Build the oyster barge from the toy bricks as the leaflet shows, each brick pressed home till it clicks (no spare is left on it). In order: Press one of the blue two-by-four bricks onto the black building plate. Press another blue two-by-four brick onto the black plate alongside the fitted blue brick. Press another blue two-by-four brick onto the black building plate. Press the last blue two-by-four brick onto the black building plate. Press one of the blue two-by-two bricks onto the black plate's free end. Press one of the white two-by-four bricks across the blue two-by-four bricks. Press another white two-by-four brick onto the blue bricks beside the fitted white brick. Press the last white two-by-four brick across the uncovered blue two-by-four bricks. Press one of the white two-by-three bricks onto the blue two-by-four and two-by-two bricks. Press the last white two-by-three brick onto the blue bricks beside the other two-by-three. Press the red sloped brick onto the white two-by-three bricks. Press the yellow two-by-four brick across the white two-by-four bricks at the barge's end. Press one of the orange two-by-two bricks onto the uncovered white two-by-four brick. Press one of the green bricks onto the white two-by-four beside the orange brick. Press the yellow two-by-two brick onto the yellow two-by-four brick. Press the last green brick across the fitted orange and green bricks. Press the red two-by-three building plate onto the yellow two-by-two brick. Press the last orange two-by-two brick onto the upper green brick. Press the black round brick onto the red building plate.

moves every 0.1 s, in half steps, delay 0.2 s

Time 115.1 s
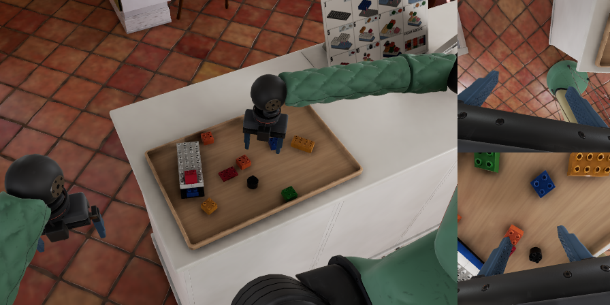C552 R527738439500600500599500484075e656679453 L425701351500600500597500526110e406672229

R586512539500516500500e575498482
R574514532500518500500e559500483
R561512527500518498500e547506485
R539508518500512500500e525506489
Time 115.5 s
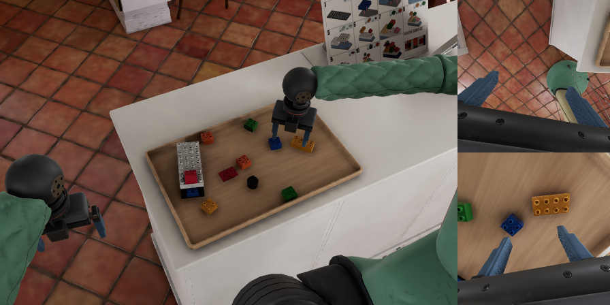C552 R549742450500600500595500470075e675678449 L425701351500600500597500526110e406673229

R524504509500508500500
hold
hold
R502498498
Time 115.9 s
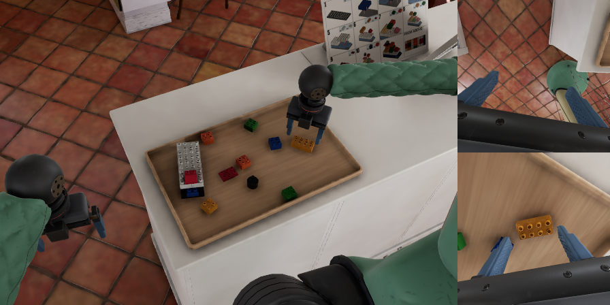C552 R558744455500600500592500460075e684679446 L425701351500600500597500526110e406673229

hold
R502500498
R502512498
R502526498
R502530498
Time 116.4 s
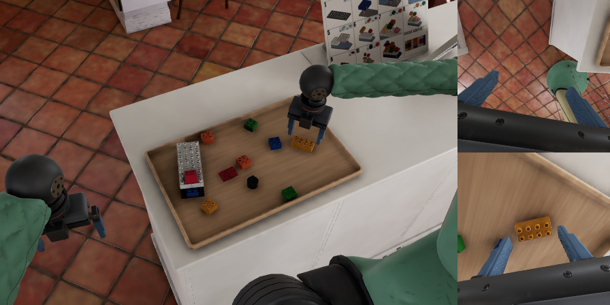C552 R559744455500600500591500460075e685679446 L425701351500600500597500526110e406673229

R502526498
R504518498
R504510498
hold
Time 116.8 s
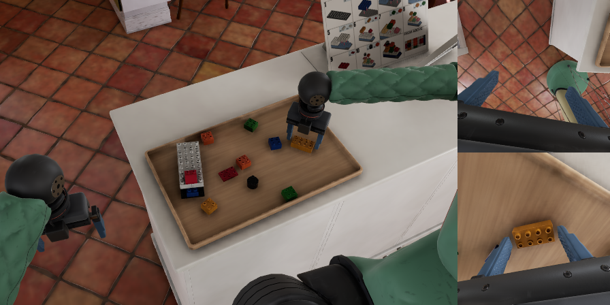C552 R559750455500600500592500460075e684682446 L425701351500600500597500526110e406672229

R502500498
R502498500500500500477
hold
hold
